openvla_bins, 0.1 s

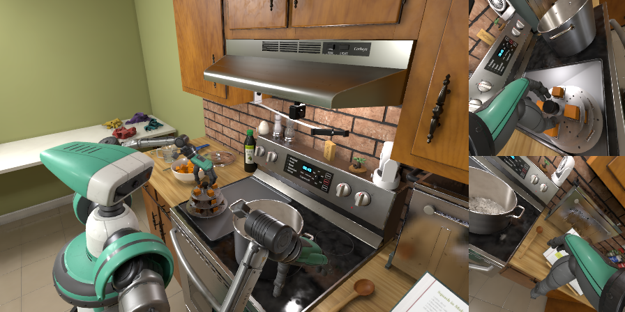R 138 269 597, 3 91 42, 82 -26 51, 96, tips 15 -12 123, 21 106 124, 4 106 125, -13 107 122, -28 104 102. L -138 126 1256, 2 91 42, -95 -11 28, 42, tips 15 -18 124, 23 -75 125, 6 -75 125, -10 -40 66, -22 -39 59. Base. Camera 784, -3 -91 -42

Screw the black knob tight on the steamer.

128 128 128 128 128 128 255 128 128 128 128 128 128 128 128 128 128 128 128 128 128 128 128 128 128 127 95 112 112 128 128 128 128 128 128 128 128 128 128 128 128 128 128 128 128 128 128
